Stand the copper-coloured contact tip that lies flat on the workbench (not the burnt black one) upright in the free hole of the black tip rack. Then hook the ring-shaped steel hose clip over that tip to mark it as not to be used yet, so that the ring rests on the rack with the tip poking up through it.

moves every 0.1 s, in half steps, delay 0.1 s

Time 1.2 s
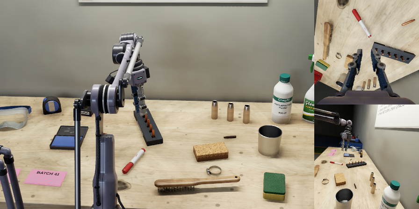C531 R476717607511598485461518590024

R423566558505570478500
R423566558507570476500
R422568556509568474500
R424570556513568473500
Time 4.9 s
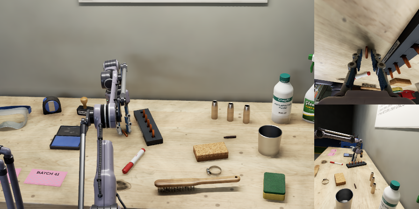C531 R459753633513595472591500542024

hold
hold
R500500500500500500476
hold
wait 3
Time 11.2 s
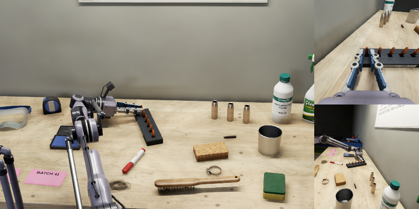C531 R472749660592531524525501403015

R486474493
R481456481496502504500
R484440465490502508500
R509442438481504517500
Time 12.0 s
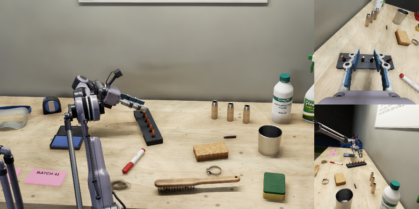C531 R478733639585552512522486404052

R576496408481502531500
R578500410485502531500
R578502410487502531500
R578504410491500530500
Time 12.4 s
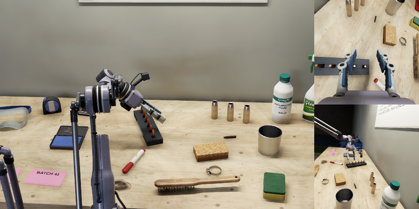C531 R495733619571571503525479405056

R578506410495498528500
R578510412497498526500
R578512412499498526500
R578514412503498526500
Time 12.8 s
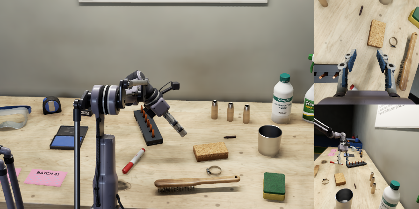C531 R512735600554584502531482407056

R578518412507498524500
R578522414509498522500
R576528416509496520500
R563540427509498514500
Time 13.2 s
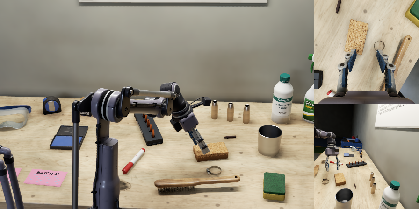C531 R529739581538592507535493407056

R547548444508498510500
R527542469
R510532490500500502500
R502518500
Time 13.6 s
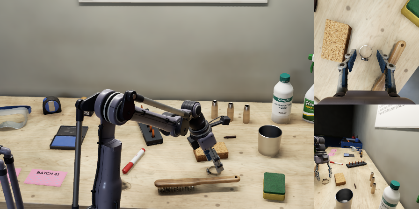C531 R537748571532594513537500407056

R500506500
hold
hold
hold
R500504502
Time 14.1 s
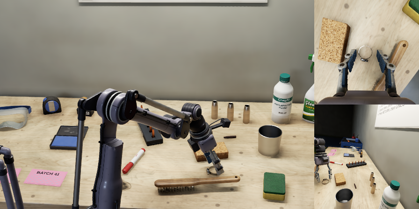C531 R537750571532594512537500407056

R502508504
R502510506
R502510504
R500512502
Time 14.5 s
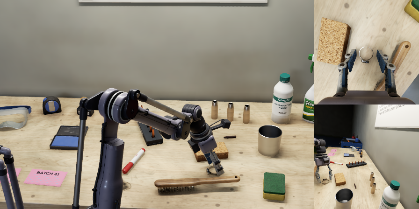C531 R538752572532594512537500407056

R500512500
R500508500
R500506500
R500506500
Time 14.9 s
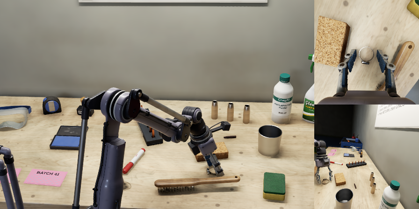C531 R538754572532594512537500407056

hold
R500500500
hold
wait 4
R500498500500500500460
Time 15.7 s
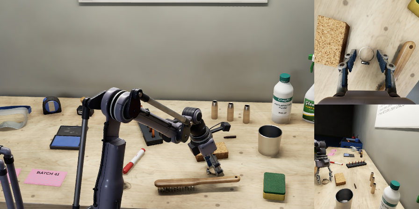C531 R538754572532594512537500407056

R498496500500500500460
R498498500500500500460
R500500500500500500490
R500500500500500500490
R500500500500500500490
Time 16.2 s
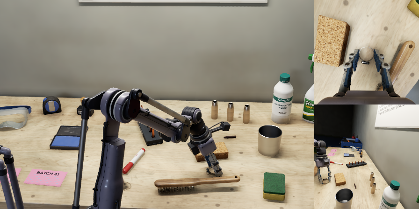C531 R538754572532594512537500407040

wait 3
R500486500
R500468502
R496442506
R489422517500496500500
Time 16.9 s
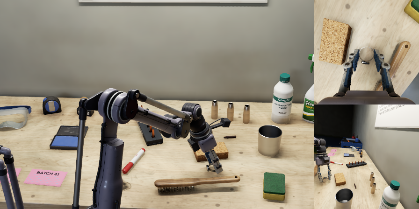C531 R537749573531594512537500407040

R470418543500488500500
R451428570500482500500
R438448589500478498500
R431468601502476500500
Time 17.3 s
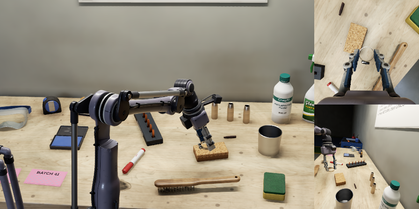C531 R530732583530594515545499411040

R427484606502474500500
R427492606500474500500
R427498606500474500500
R427504606502474502500
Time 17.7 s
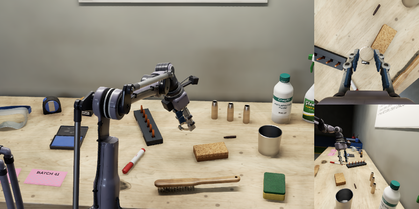C531 R514729606527594520561499421040

R427506606502472502500
R427508604502474500500
R427512604502474500500
R427514604500474500500
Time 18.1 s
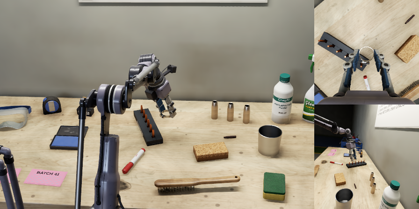C531 R498730628523594525575499434040

R429516605500474500500
R431518601502474500500
R436520591502478502500
R446520579502482502500
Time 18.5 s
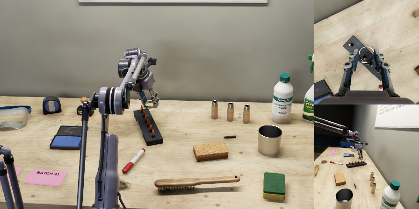C531 R482734650518594529586499450040

R464518554502486500500
R481516529502492500500
R492510510
R498504502
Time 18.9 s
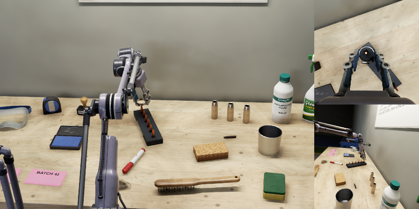C531 R475738660515594531590500457040

hold
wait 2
R500504500
R500512498
R500522498
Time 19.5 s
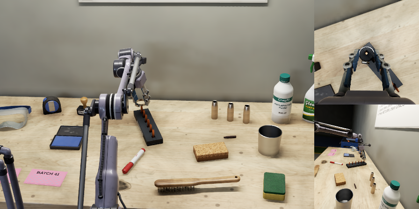C531 R475739660515594531590500457040

R500528498
R500528500
R500526500498498500500
R500522500
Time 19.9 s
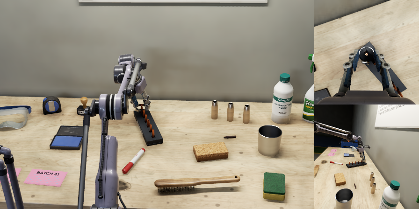C531 R475744660515594531590500457040

R500516500500500500500
R500510500
R500506500
hold
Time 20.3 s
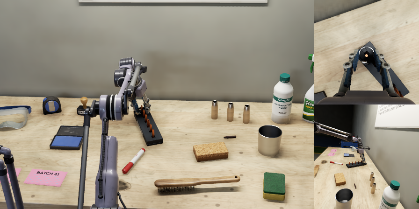C531 R475747660514594531590500457040

hold
hold
R500500500500500500515
R500500500500500500508
hold
